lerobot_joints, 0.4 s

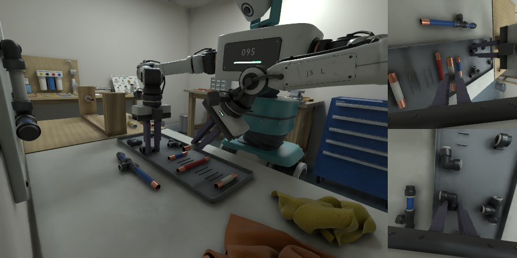R joints 73 53 -86 119 -104 87 -22, 383 -209 19, 0 0 -100, -100 3 0, 25. L joints 87 42 -103 126 84 -40 83, 335 -23 86, 0 -64 -77, 0 -77 64, 14. Torso joints 335. Base. Camera 715 339 282, -68 -68 -27, -72 69 5
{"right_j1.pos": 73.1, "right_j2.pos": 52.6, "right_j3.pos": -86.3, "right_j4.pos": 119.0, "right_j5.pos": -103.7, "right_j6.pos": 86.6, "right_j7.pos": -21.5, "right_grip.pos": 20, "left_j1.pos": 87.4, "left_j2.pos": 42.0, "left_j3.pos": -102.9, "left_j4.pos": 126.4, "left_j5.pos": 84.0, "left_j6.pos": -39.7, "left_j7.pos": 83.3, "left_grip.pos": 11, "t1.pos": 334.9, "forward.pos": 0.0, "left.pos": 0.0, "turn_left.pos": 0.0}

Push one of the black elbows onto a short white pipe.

{"right_j1.pos": 74.7, "right_j2.pos": 52.7, "right_j3.pos": -85.1, "right_j4.pos": 119.7, "right_j5.pos": -101.7, "right_j6.pos": 88.4, "right_j7.pos": -21.3, "right_grip.pos": 0, "left_j1.pos": 87.4, "left_j2.pos": 42.0, "left_j3.pos": -102.9, "left_j4.pos": 126.4, "left_j5.pos": 83.9, "left_j6.pos": -39.7, "left_j7.pos": 83.3, "left_grip.pos": 0, "t1.pos": 334.9, "forward.pos": 0.0, "left.pos": 0.0, "turn_left.pos": 0.0}
